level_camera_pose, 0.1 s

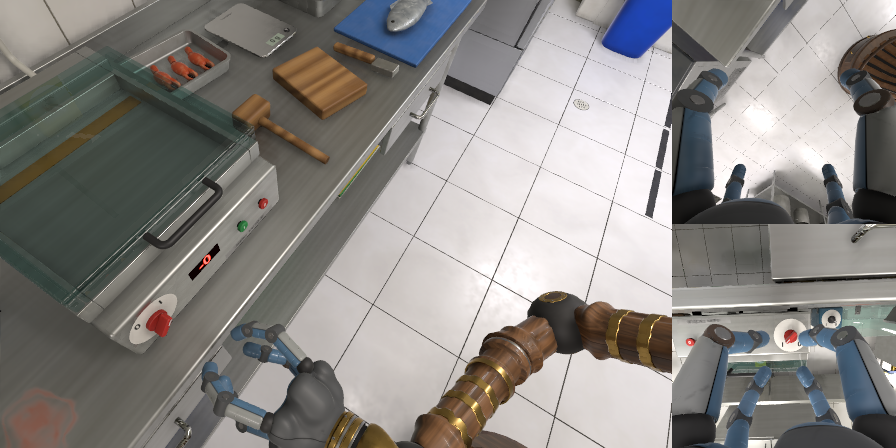R -105 597 109, -83 20 52, -49 -72 -50, 64, tips 0 -42 179, 42 0 179, 0 42 179, -42 0 179. L -319 394 -470, 0 100 0, 53 0 85, 195, tips 0 110 179, 110 0 179, 0 -110 179, -110 0 179. Camera 1555, 7 86 51, 100 -8 0
R474649277417520552451428450064t500500500i500500500m500500500r500500500 L420599132500600500553500585195t500500500i500500500m500500500r500500500

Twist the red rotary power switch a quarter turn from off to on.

R474649278417520552451428450064i500499500r501500500
